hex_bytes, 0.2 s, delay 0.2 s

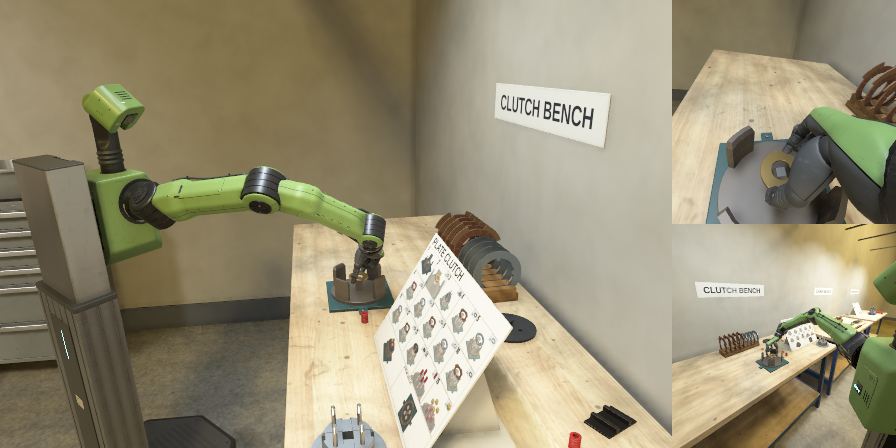R 38 579 1271, -33 93 16, 43 0 90, 32, tips 15 14 125, 15 78 125, 6 45 63, -10 43 56. Base. Camera 646, -2 32 95, 100 5 0

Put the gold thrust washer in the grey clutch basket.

7EF8018247F080482BD247F37F3800800800800800800800800800800800800800
